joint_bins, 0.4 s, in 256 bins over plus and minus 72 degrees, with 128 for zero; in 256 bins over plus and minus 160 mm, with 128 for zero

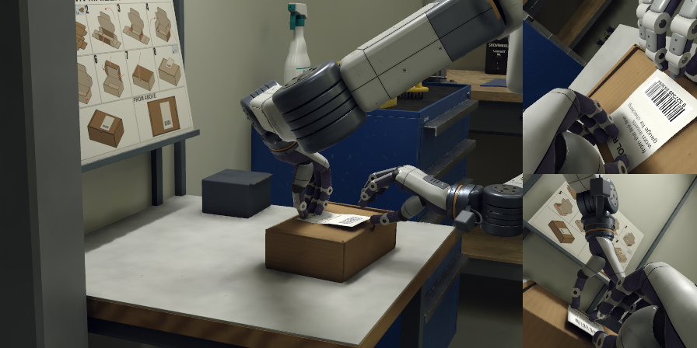R joints -4 11 -76 99 86 82 -86, 342 31 101, 82 -8 -57, 57 -6 82, 19, tips 15 30 125, 21 63 125, 4 64 126, -13 64 121, -27 66 109. L joints 54 29 -77 89 90 -60 -61, 462 19 84, 3 -2 -100, 30 95 0, 25, tips 19 -30 123, 21 -68 124, 4 -70 124, -13 -73 122, -27 -75 109. Torso joints 800. Base. Camera -64 1410 477, 40 -89 -22, -91 -41 1

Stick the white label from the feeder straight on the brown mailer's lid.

127 137 128 139 132 123 126 73 128 122 128 128 135 129 128 134 128 128 135 128 128 134 128 130 129 129 131 128 127 130 94 128 129 128 128 128 128 128 128 128 128 128 128 128 128 128 128 128 128 128
